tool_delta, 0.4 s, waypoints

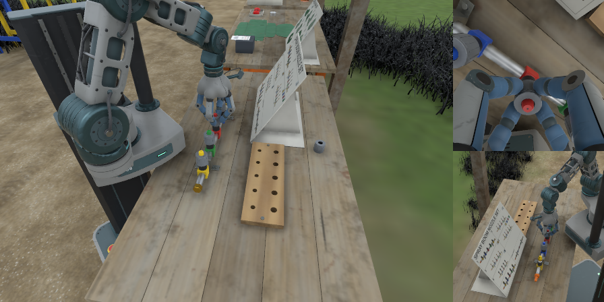R -45 490 755, 0 100 0, -29 0 -96, 27, tips 0 -23 156, 22 0 157, 0 23 157, -24 0 157. Base. Camera 588, -1 65 76, 100 2 0

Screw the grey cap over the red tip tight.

R500500499500500507487t500499500i501500500m500501500r499500500 B500500500
